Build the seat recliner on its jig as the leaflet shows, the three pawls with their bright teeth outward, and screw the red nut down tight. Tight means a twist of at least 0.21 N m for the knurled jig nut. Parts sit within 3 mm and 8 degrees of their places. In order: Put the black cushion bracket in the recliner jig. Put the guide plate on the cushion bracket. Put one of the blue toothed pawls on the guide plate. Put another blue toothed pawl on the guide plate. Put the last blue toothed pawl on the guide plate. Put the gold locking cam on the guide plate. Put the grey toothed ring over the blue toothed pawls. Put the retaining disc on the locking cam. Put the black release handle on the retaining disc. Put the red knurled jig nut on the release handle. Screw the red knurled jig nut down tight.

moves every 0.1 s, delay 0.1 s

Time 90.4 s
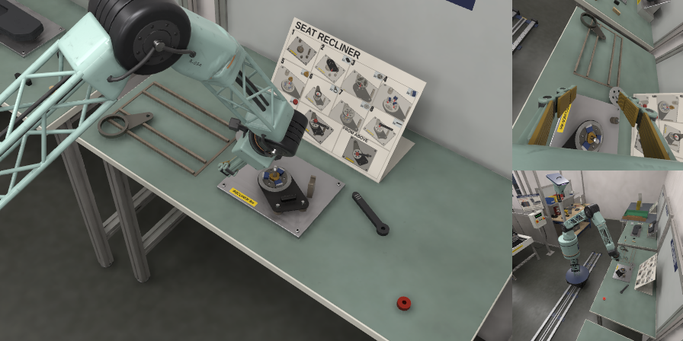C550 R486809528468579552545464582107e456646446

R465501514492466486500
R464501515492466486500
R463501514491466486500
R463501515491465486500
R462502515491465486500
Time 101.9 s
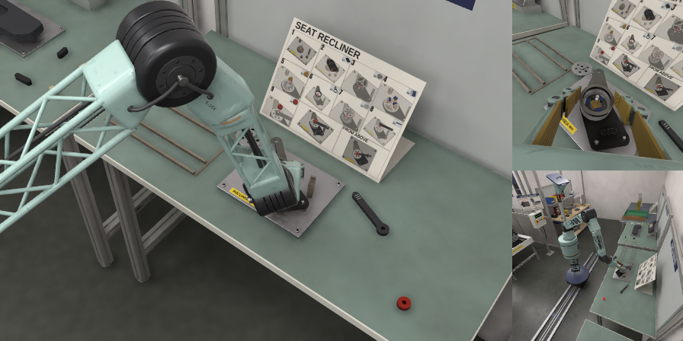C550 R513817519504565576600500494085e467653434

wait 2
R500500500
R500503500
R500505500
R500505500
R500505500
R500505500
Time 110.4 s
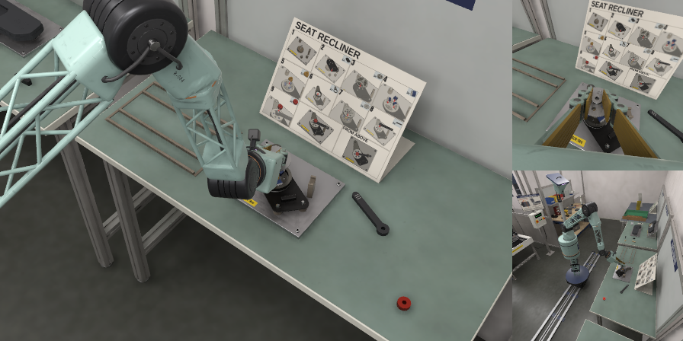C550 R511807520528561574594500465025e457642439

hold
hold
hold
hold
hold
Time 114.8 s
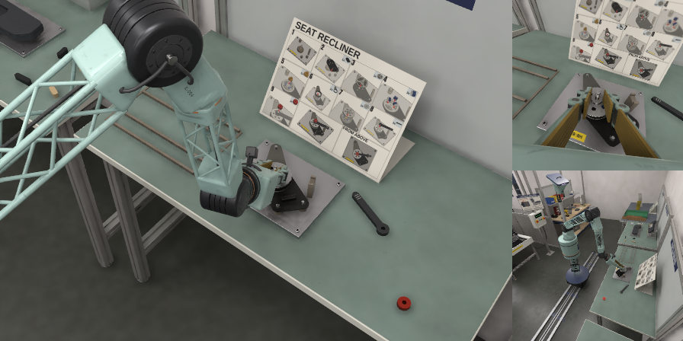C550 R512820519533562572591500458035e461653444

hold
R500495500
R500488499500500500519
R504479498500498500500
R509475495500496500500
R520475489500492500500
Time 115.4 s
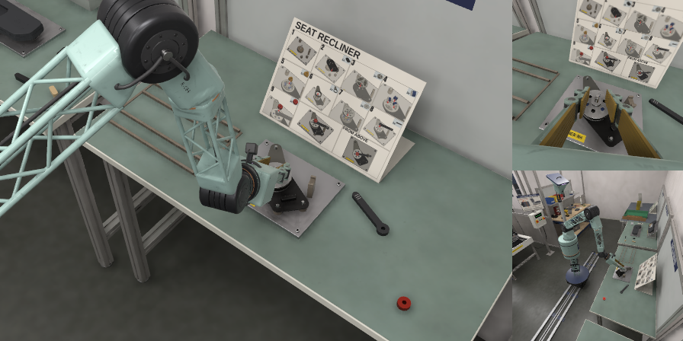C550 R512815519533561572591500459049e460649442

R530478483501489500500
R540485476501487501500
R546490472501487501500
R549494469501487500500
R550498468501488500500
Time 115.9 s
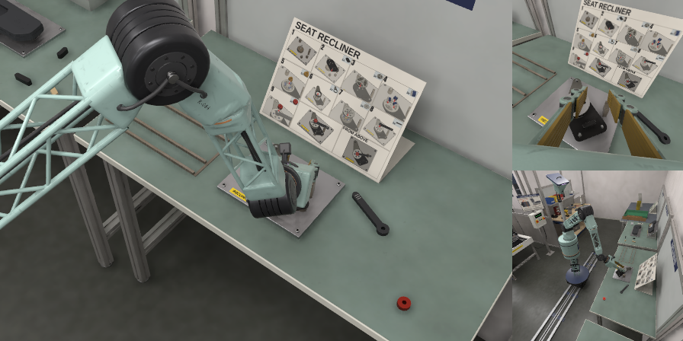C550 R529805509519561577597500476054e467646425

R551501469501490500500
R550503469501491500500
R550505469501491499500
R549509469501490499500
R547512471501491499500
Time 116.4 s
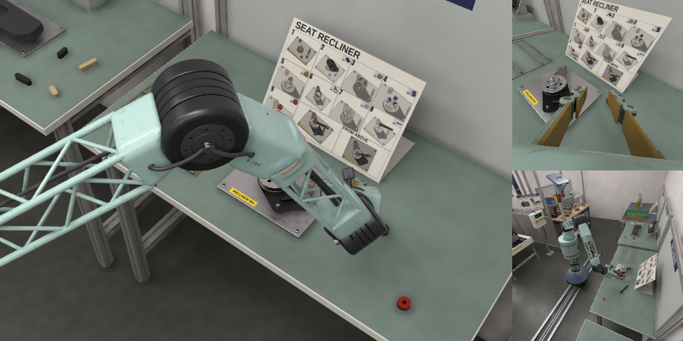C550 R555806493503561579600501496054e482661407

R544515473502491499500
R539517476502492499500
R535519479502492499500
R528521485502493498500
R522521488502494498500
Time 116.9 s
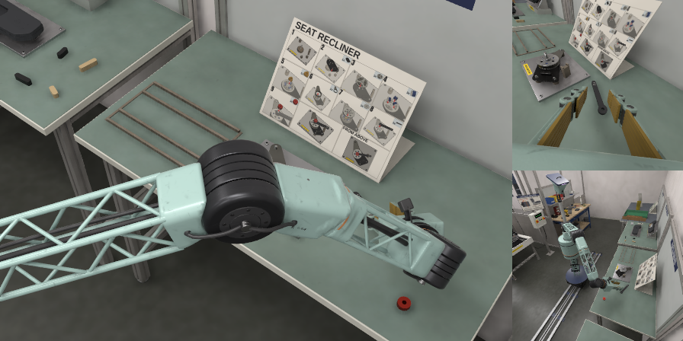C550 R577813479487562578599502515054e495691396

R514516493502496498500
R507511497502498499500
R502505501502499499500
hold
R500499501501501499500
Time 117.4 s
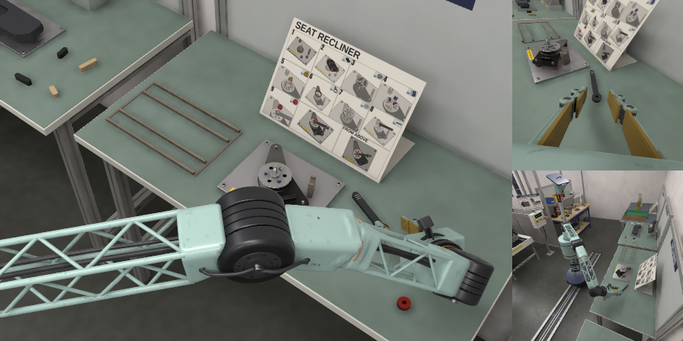C550 R584821474480561577597501524054e499711394

hold
hold
hold
hold
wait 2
R500503502
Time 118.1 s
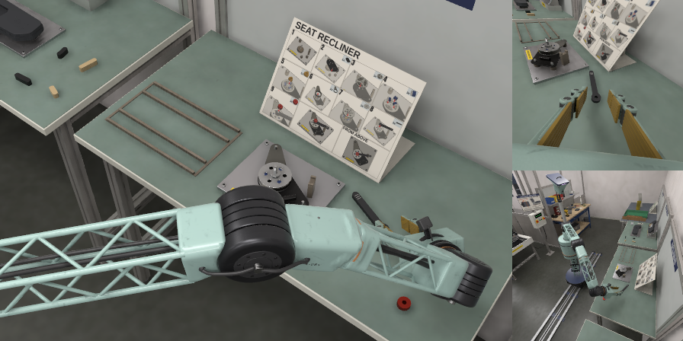C550 R584821475481560577597500523054e499710394

R499507505
R498514509
R497517512
R496519513
R496519513
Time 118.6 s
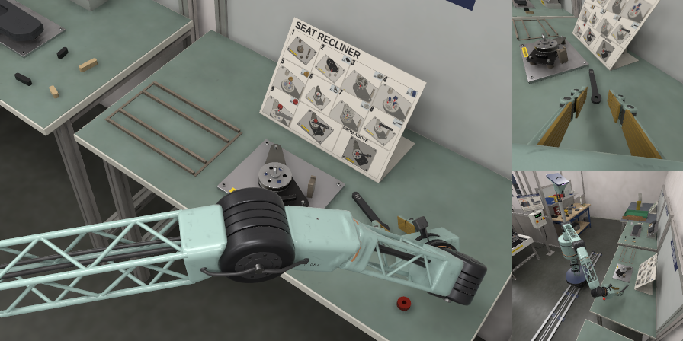C550 R583826479481561577597500524054e499714396

R497516510
R498512508
R499507505
R500504503
R500502501
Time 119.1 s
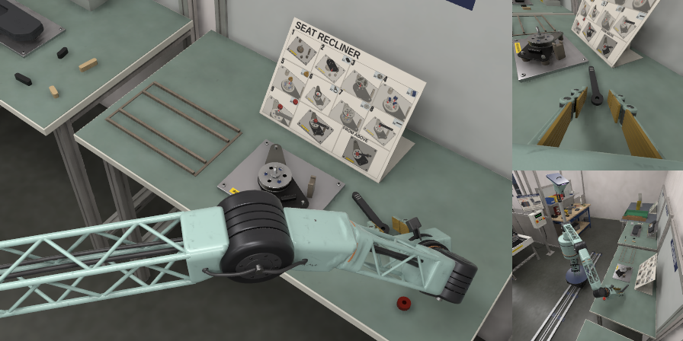C550 R582833483481560577597500524054e499720399

hold
hold
R500500500500500500465
hold
hold
hold
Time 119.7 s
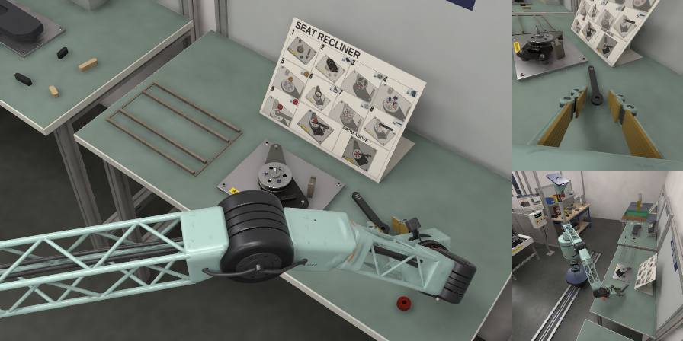C550 R582833483481560577597500524054e499720399

hold
hold
hold
hold
R500495500
R500490501499499499500
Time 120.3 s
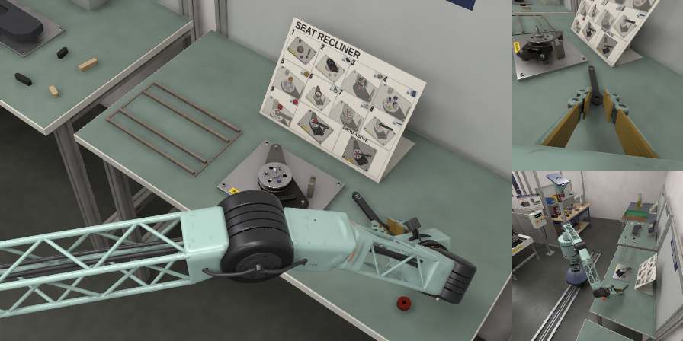C550 R582833483481560577597500524030e499720399

R498481501497495496500
R495475503495490492500
R491470505491483486500
R487468506488477481500
R483469508486472480500
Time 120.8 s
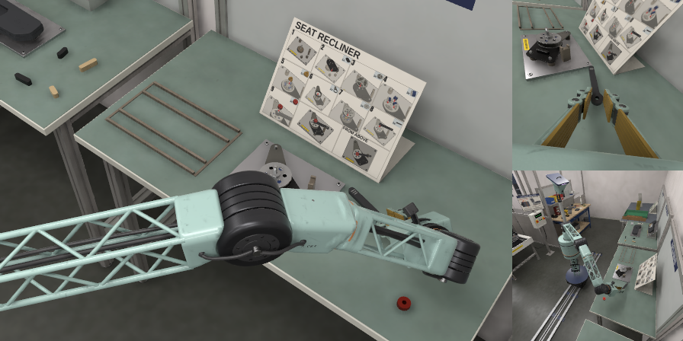C550 R580823484480567572593489536030e497708402

R481471510485470480500
R479475512485469482500
R477476513485468483500
R476478513485468484500
R474481514485467485500
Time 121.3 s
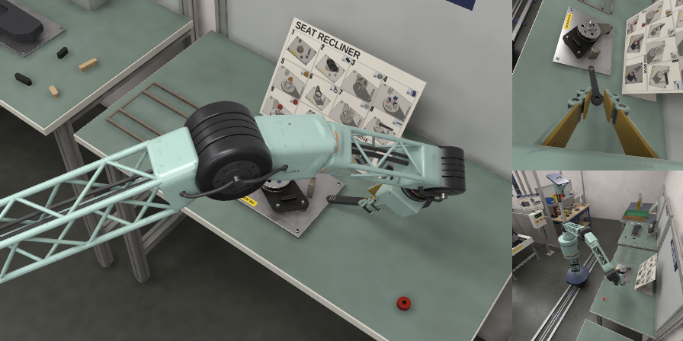C550 R570809490478587543554474580030e487685419

R472484515485466487500
R471485515485466488500
R471487516484466489500
R471489516484466490500
R471492517484465492500
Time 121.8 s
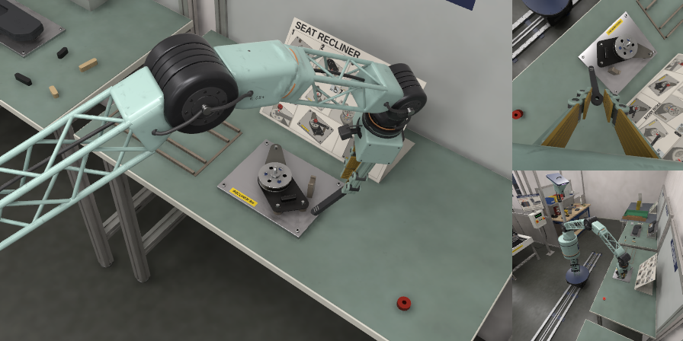C550 R555801497485598510493489599030e473669439

R470493517484465493500
R470494516484465494500
R471496516483465495500
R473498516483466496500
R473499516482466497500
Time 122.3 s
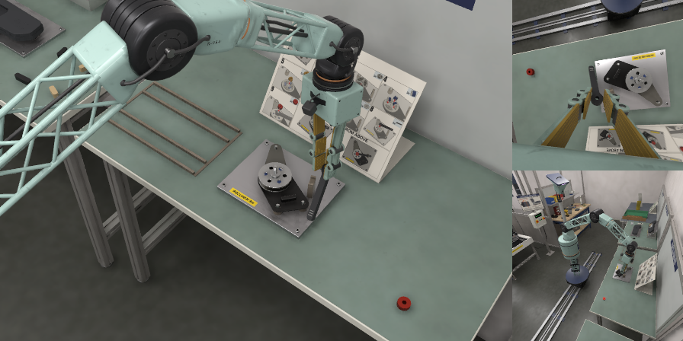C550 R540798505502598480436517575030e456660458

R473501515482466497500
R474502515482466498500
R475503515481466499500
R476504514481467500500
R478506513480467500500
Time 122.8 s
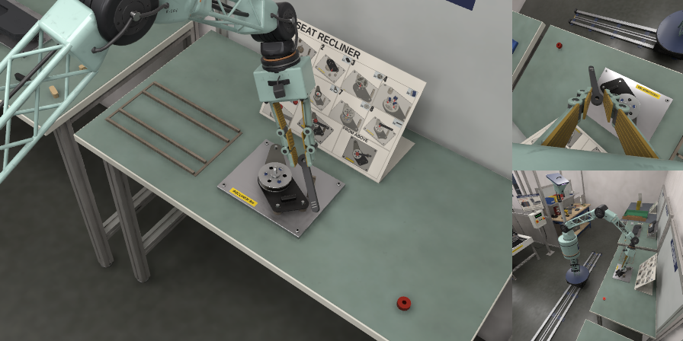C550 R527798513525588460407534516030e439657475

R479507513480467501500
R481508512479468501500
R482509511479469502500
R484511509478469502500
R486512508479470503500
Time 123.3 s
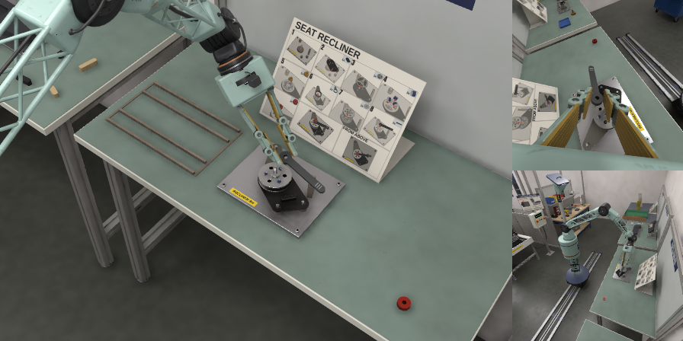C550 R516802519550573453417525451030e424659488

R489514507481474502500
R491514506484479502500
R495512504490487501500
R497508501495494501500
R499505500
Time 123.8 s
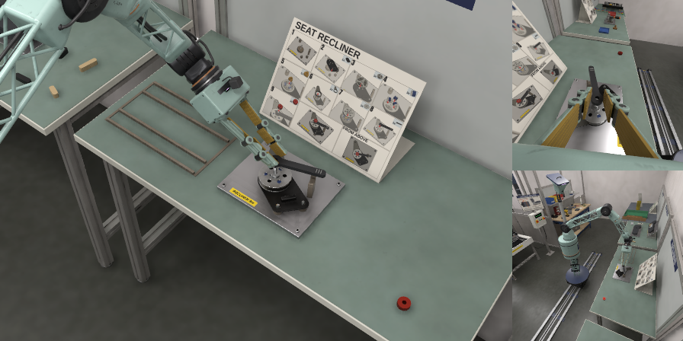C550 R511808522567560457445502416030e416664496

R500502500
hold
hold
hold
hold
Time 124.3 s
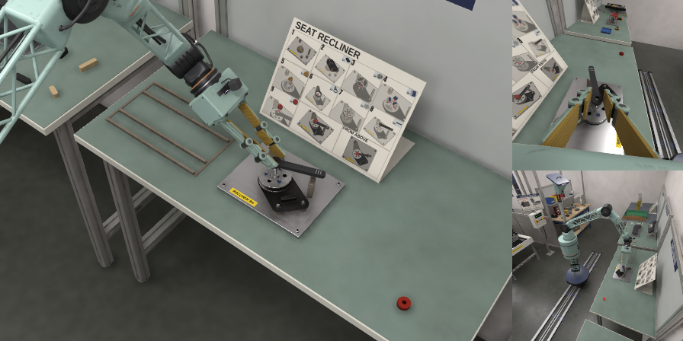C550 R510809522567561457446500416030e416665496

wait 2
R501501500500500501500
R502503500501499504500
R502504499501499504500
R501504499501500503500
R500505500
R500505500
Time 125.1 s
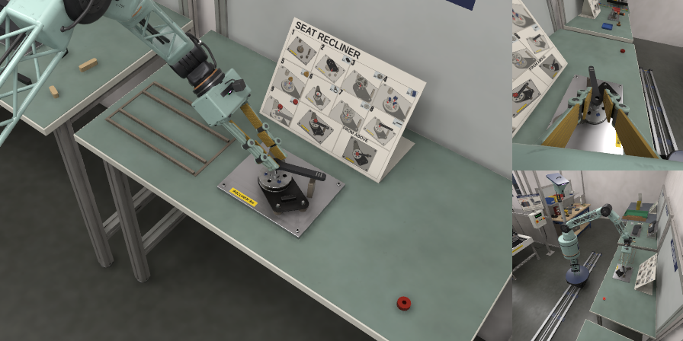C550 R511811522565564458447499415030e418664495

R500505500
R499505500
R499505500
R500505500
R501504500
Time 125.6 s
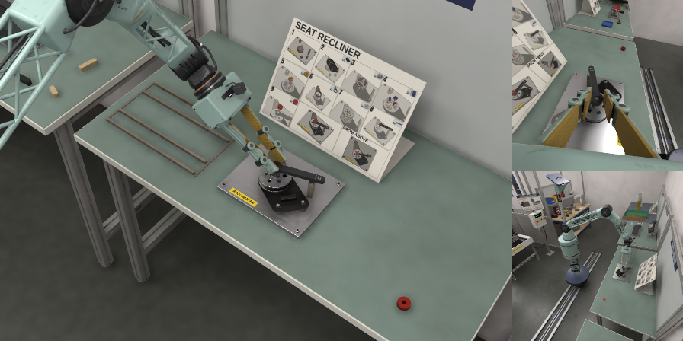C550 R511814522564564458447498415030e418666496

R501502500500499500500
R500500500501498500500
hold
R500500501500500500500
R499500501499502500500
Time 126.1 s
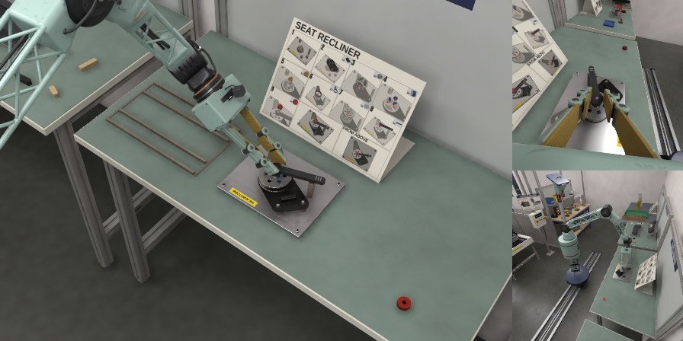C550 R511815522565564460448499414030e418666496

R499500500500503500500
R500500499
R500501499500500499500
R499503500499499498500
R499505501499499497500
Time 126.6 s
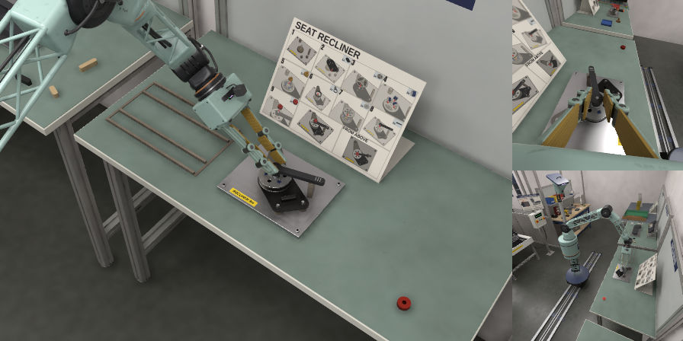C550 R511815522564564458446499416030e419667496

R500505501498499497500
R499505500499500497500
R499504500
R500503500
hold
